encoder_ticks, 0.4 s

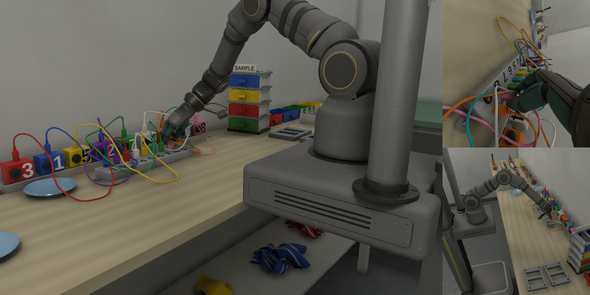R joints 8 52 -13 84 -107 -56 15, 592 -27 51, 50 0 -87, 0 100 0, 5, tips 12 27 105, 13 53 106, 5 36 62. Torso joints 536. Base. Camera -214 709 326, 62 -74 -26, -77 -64 0
2134,2637,1905,3002,832,1410,2219,5,12,27,105,13,53,106,5,36,62,536,0,0,2048

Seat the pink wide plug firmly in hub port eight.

2136,2645,1907,2996,834,1411,2215,0,15,48,96,17,30,97,5,36,59,536,0,0,2048
